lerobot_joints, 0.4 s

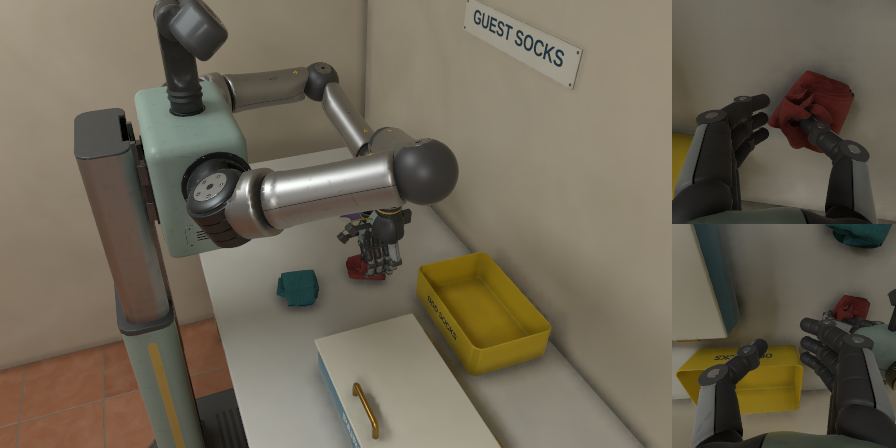R joints 116 36 -118 126 -65 9 85, 426 -144 182, 1 6 -100, -4 100 6, 38, tips 0 -29 145, 23 27 147, 0 27 146, -23 27 146. L joints 90 11 -111 99 -66 -3 89, 459 -4 49, 0 -6 -100, -4 100 -6, 37, tips 0 28 145, 23 -25 146, 0 -26 147, -23 -25 147. Torso joints 757. Base. Camera -29 -1057 1017, 28 76 -58, 94 -35 -1
{"right_j1.pos": 115.9, "right_j2.pos": 36.3, "right_j3.pos": -117.6, "right_j4.pos": 126.4, "right_j5.pos": -65.1, "right_j6.pos": 9.4, "right_j7.pos": 85.1, "right_grip.pos": 30, "right_thumb_x.pos": 0.0, "right_thumb_y.pos": -28.5, "right_thumb_z.pos": 144.6, "right_index_x.pos": 23.0, "right_index_y.pos": 26.9, "right_index_z.pos": 146.6, "right_middle_x.pos": 0.0, "right_middle_y.pos": 27.0, "right_middle_z.pos": 146.3, "right_ring_x.pos": -23.0, "right_ring_y.pos": 26.5, "right_ring_z.pos": 146.3, "left_j1.pos": 90.3, "left_j2.pos": 11.3, "left_j3.pos": -111.2, "left_j4.pos": 98.6, "left_j5.pos": -65.5, "left_j6.pos": -2.9, "left_j7.pos": 88.9, "left_grip.pos": 29, "left_thumb_x.pos": 0.0, "left_thumb_y.pos": 28.1, "left_thumb_z.pos": 144.6, "left_index_x.pos": 23.0, "left_index_y.pos": -24.8, "left_index_z.pos": 146.5, "left_middle_x.pos": 0.0, "left_middle_y.pos": -26.4, "left_middle_z.pos": 146.9, "left_ring_x.pos": -23.0, "left_ring_y.pos": -25.2, "left_ring_z.pos": 146.8, "t1.pos": 757.3, "forward.pos": 0.0, "left.pos": 0.0, "turn_left.pos": 0.0}

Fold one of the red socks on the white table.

{"right_j1.pos": 116.3, "right_j2.pos": 36.4, "right_j3.pos": -117.4, "right_j4.pos": 126.4, "right_j5.pos": -65.3, "right_j6.pos": 9.9, "right_j7.pos": 85.1, "right_grip.pos": 31, "right_thumb_x.pos": 0.0, "right_thumb_y.pos": -28.7, "right_thumb_z.pos": 144.5, "right_index_x.pos": 23.0, "right_index_y.pos": 27.3, "right_index_z.pos": 146.6, "right_middle_x.pos": 0.0, "right_middle_y.pos": 27.1, "right_middle_z.pos": 146.2, "right_ring_x.pos": -23.0, "right_ring_y.pos": 26.2, "right_ring_z.pos": 146.1, "left_j1.pos": 91.0, "left_j2.pos": 7.8, "left_j3.pos": -111.7, "left_j4.pos": 96.1, "left_j5.pos": -65.0, "left_j6.pos": -1.5, "left_j7.pos": 90.2, "left_grip.pos": 37, "left_thumb_x.pos": 0.0, "left_thumb_y.pos": 36.4, "left_thumb_z.pos": 144.6, "left_index_x.pos": 23.0, "left_index_y.pos": -27.9, "left_index_z.pos": 146.2, "left_middle_x.pos": 0.0, "left_middle_y.pos": -28.3, "left_middle_z.pos": 146.7, "left_ring_x.pos": -23.0, "left_ring_y.pos": -27.9, "left_ring_z.pos": 146.8, "t1.pos": 754.3, "forward.pos": 0.0, "left.pos": 0.0, "turn_left.pos": 0.0}
